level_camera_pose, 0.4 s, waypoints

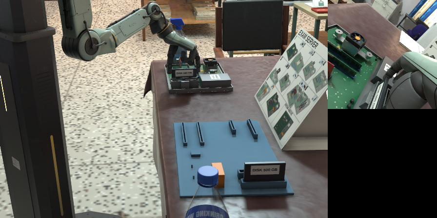R 69 547 1654, 3 100 0, 100 -2 5, 65, tips 19 -2 149, 19 111 150, 8 54 75, -14 52 67. Base. Camera 1398, -1 40 92, 100 2 0
R517637663503600500600498505065t500500500i500500500m500500500r500500500 B500500500

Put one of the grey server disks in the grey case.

R517639663501600500600499505048t500506501i500493500
